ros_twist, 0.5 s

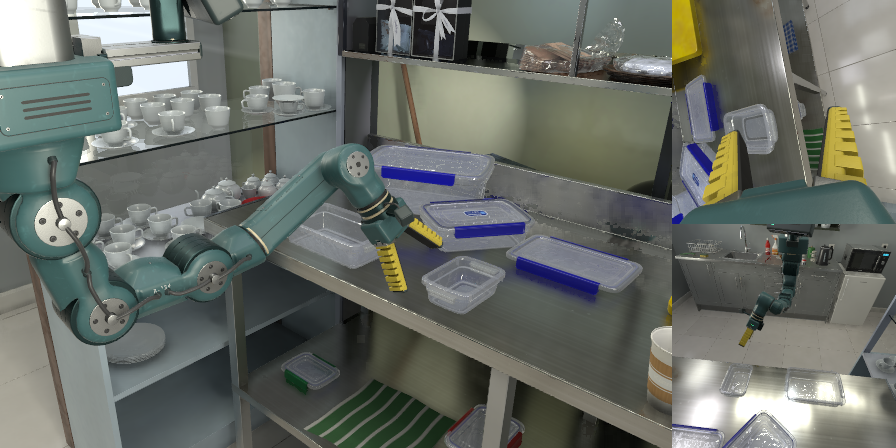R 545 -197 127, 38 -42 -82, -91 -5 -40, 92. Base. Camera -261 -746 612, 67 63 -38, 69 -73 0

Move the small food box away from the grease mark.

twist: {linear: {x: -0.007, y: 0.000, z: 0.004}, angular: {x: -0.01, y: 0.00, z: -0.01}}
gripper: {position: 0.092}
cmd_vel: {linear: {x: 0.000, y: 0.000}, angular: {z: 0.000}}
